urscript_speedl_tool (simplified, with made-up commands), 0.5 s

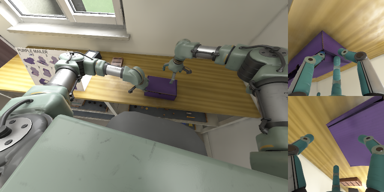R 201 516 489, 4 97 23, -93 12 -34, 118, tips 0 -67 147, 56 35 147, -58 34 147. L 1 582 431, 19 90 39, -92 2 38, 21, tips 0 14 147, 5 -25 146, -15 -5 147. Base. Head 15 59. Camera 666, 0 86 51, 100 0 0

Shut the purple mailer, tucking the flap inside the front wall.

right: speedl(in_tool([0.022, 0.144, -0.030, -0.14, 0.23, -0.01]), a=5)
right: rq_move(43)
right: set_thumb([0.000, 0.000, 0.000])
right: set_index([0.002, -0.001, -0.002])
right: set_middle([0.000, 0.000, 0.000])
left: speedl(in_tool([0.000, 0.002, -0.002, 0.00, 0.00, 0.00]), a=5)
left: rq_move(168)
left: set_thumb([0.000, 0.000, 0.000])
left: set_index([-0.002, 0.000, -0.002])
left: set_middle([0.004, 0.001, 0.002])
set_base([0.000, 0.000, 0.000])
set_head([0.00, 0.00])
